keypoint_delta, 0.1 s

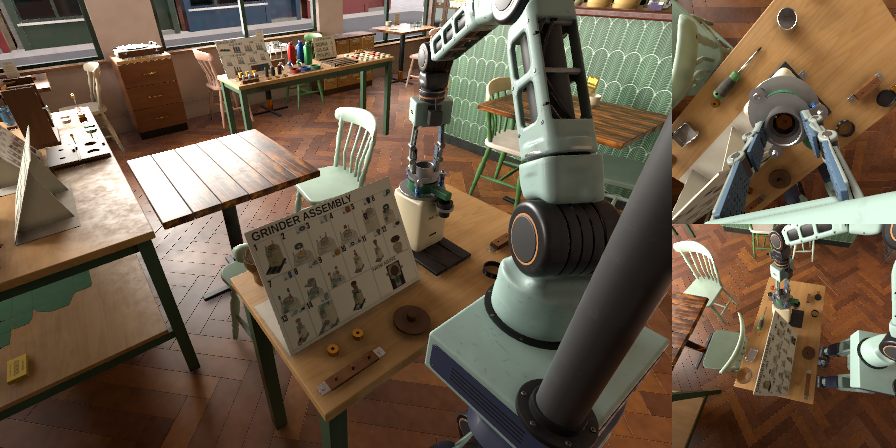R 233 465 961, 1 100 0, 100 -1 10, 51. Base. Camera 734, -2 57 82, 100 3 0

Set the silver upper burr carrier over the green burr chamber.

R500502499510500502491500500 B500500500
